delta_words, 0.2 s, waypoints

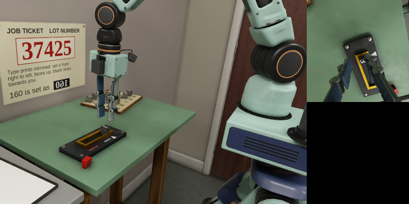R -114 297 700, -1 100 0, 83 1 -56, 32. Base. Camera 377, 3 33 94, 99 -10 0

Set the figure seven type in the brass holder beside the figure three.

R left 16 down 1 away 108 cw 25 B500500500
